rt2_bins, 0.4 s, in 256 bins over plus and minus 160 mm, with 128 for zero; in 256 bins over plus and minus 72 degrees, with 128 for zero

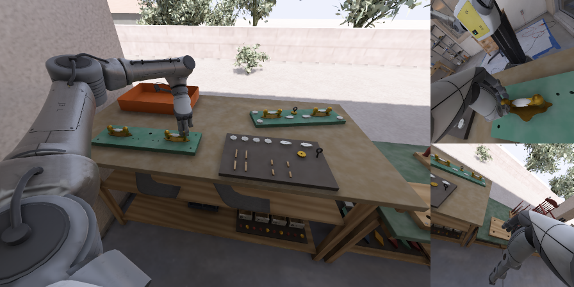R 502 -452 254, 0 0 -100, 100 0 0, 104, tips 9 -10 133, 25 112 135, 7 113 135, -11 113 131. L 582 452 67, 1 -2 -100, 68 73 -1, 11, tips 16 -35 134, 26 -63 136, 6 -63 135, -11 -46 60. Base. Head 29 39. Camera 129 42 481, 68 38 -63, 49 -87 0

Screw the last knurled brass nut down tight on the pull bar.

0 128 128 128 128 128 128 0 128 128 128 128 128 128 128 128 128 128 128 128 128 128 128 128 128 114 255 128 128 128 128 128 128 128 128 128 128 128 128 128 128 128 128 128
